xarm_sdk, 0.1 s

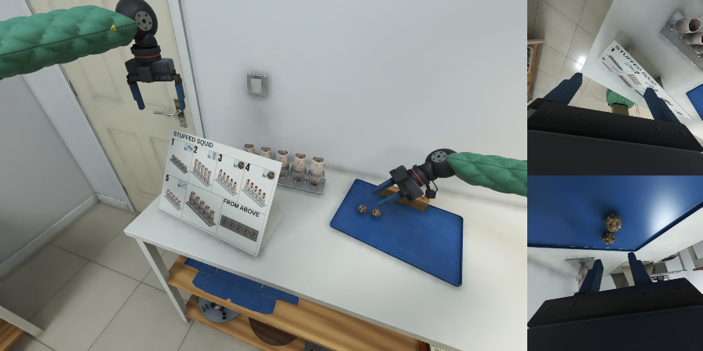R 713 -391 85, 3 70 -71, -100 2 -2, 45. L 805 297 375, 0 0 -100, 0 -100 0, 110. Base. Camera 149 -2 643, 77 0 -63, 0 -100 0
right.set_servo_cartesian([713.3, -390.8, 85.4, -178.5, 44.6, -89.9])
right.set_gripper_position(348)
left.set_servo_cartesian([805.4, 297.0, 375.3, -179.9, 0.0, 0.0])
left.set_gripper_position(850)
base.move(0.0, 0.0, 0.0)

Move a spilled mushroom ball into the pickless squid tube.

right.set_servo_cartesian([703.1, -409.3, 63.3, -179.6, 46.1, -91.3])
left.set_servo_cartesian([805.5, 297.0, 374.9, -179.9, 0.1, 0.0])
base.move(-0.1, 0.0, 0.0)
